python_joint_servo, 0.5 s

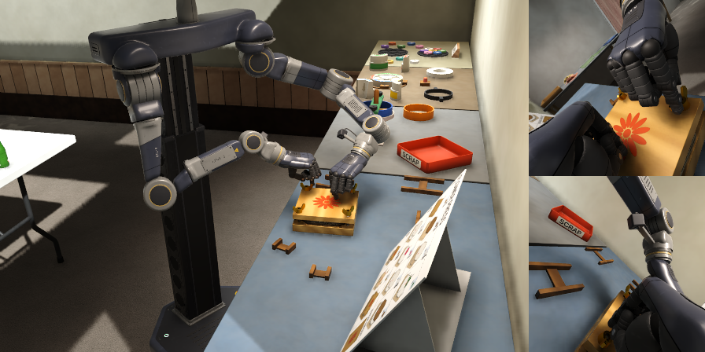R joints 9 20 -74 102 1 -52 22, 360 174 932, 20 28 -94, 58 74 34, 0, tips 21 44 80, 17 48 125, 6 44 75, -10 40 66, -22 39 60. L joints 60 66 -97 76 121 -65 -86, 461 175 919, 0 -25 -97, -4 97 -25, 0, tips 21 -44 80, 19 -40 121, 6 -44 74, -10 -40 67, -22 -39 60. Torso joints 649. Base. Camera 1378 -848 1658, -70 57 -44, 65 76 -5
right.servo_j([0.161, 0.352, -1.299, 1.773, 0.024, -0.906, 0.386])
right.gripper.move(0.000)
right.move_thumb(0.021, 0.044, 0.080)
right.move_index(0.017, 0.048, 0.125)
right.move_middle(0.006, 0.044, 0.075)
right.move_ring(-0.010, 0.040, 0.066)
right.move_little(-0.022, 0.039, 0.060)
left.servo_j([1.044, 1.146, -1.701, 1.330, 2.104, -1.135, -1.494])
left.gripper.move(0.000)
left.move_thumb(0.021, -0.044, 0.080)
left.move_index(0.019, -0.040, 0.121)
left.move_middle(0.006, -0.044, 0.074)
left.move_ring(-0.010, -0.040, 0.067)
left.move_little(-0.022, -0.039, 0.060)
torso.move(0.649)
base.move(0.000, 0.000, 0.000)

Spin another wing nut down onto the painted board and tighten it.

right.servo_j([0.176, 0.359, -1.300, 1.775, 0.047, -0.913, 0.366])
right.move_thumb(0.022, 0.045, 0.080)
right.move_index(0.016, 0.049, 0.125)
right.move_ring(-0.010, 0.040, 0.067)
left.servo_j([1.043, 1.135, -1.711, 1.314, 2.091, -1.133, -1.511])
left.move_thumb(0.022, -0.044, 0.081)
left.move_index(0.019, -0.037, 0.120)
left.move_middle(0.006, -0.043, 0.075)
left.move_ring(-0.010, -0.040, 0.066)
